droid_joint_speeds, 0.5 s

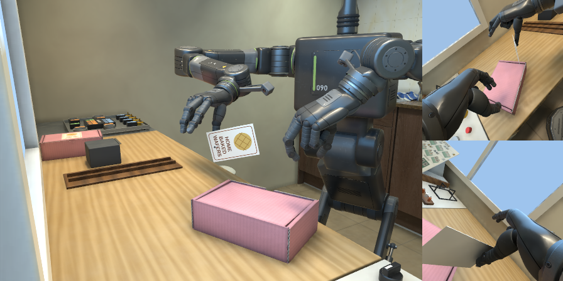R joints 95 43 -102 116 18 -67 90, 565 -124 1042, 52 3 -86, 85 9 52, 96, tips 20 -13 122, 24 106 124, 6 106 125, -10 40 66, -21 39 60. L joints 81 46 -73 99 89 -61 13, 497 106 1027, -14 -18 -97, -74 67 -2, 40, tips 15 -22 125, 23 -77 125, 7 -76 126, -10 -40 66, -21 -39 60. Torso joints 316. Base. Camera 1127 376 1223, -74 -62 -24, -64 77 -3

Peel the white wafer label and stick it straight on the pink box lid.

[0.05, -0.22, 0.08, -0.08, 0.10, -0.35, 0.04, 0.00, 0.000, 0.000, 0.000, 0.000, 0.000, 0.000, 0.000, 0.000, 0.000, 0.000, 0.000, 0.000, 0.000, 0.000, 0.000, -0.06, 0.09, 0.01, 0.27, -0.37, 0.26, 0.96, 0.69, 0.001, -0.010, -0.002, 0.000, 0.005, -0.001, 0.000, 0.005, -0.002, 0.000, -0.002, -0.001, 0.000, 0.001, -0.002, 0.002, 0.000, 0.000, 0.000]
